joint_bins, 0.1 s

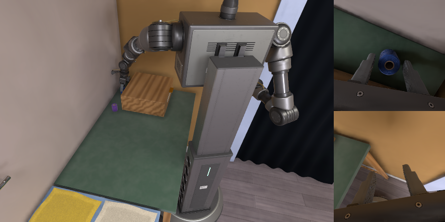R joints -33 14 -3 133 -13 -54 16, 341 -248 188, 68 13 -72, 20 -98 2, 50. L joints 63 19 -136 23 -40 21 -161, 592 465 46, 4 17 -98, 98 -20 0, 52. Torso joints 941. Base. Camera -757 387 969, 74 -16 -65, -16 -99 6

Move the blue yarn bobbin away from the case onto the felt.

128 128 128 128 128 128 128 115 128 128 128 128 128 128 128 67 128 128 128 128
